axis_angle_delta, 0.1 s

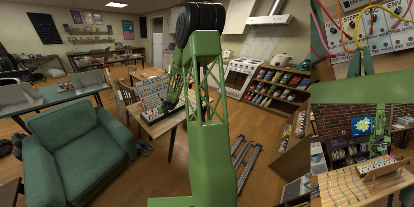R 756 133 883, 48 32 -82, 56 -83 0, 9. Base. Head -2 35. Camera 28 192 1493, 82 -3 -57, -3 -100 0

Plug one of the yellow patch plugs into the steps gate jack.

position: 0.0 0.0 -0.4; gripper: 0.0
base: 0.0 0.0 0.0
head: -0.1 0.0
